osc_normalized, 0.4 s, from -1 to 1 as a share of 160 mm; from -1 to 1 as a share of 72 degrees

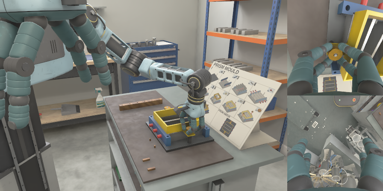R 426 -199 454, 0 0 -100, 0 100 0, 112, tips 19 -66 131, 19 66 131, -19 66 131, -19 -66 131. L 429 391 88, -14 13 -98, -79 58 19, 11, tips 19 14 131, 19 -13 131, -19 -13 131, -19 13 131. Base. Camera 631 -369 539, -44 82 -37, 89 46 -3

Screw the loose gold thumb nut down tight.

[0.000, 0.000, 0.000, 0.000, 0.000, 0.000, -1.00, 0.000, 0.000, 0.000, 0.000, 0.000, 0.000, 0.000, 0.000, 0.000, 0.000, 0.000, 0.000, 0.003, 0.000, 0.000, -0.095, 0.095, -0.688, 1.00, 0.001, -0.071, -0.031, 0.000, 0.108, -0.054, 0.000, 0.107, -0.053, 0.000, -0.107, -0.055, 0.000, 0.000, 0.000]
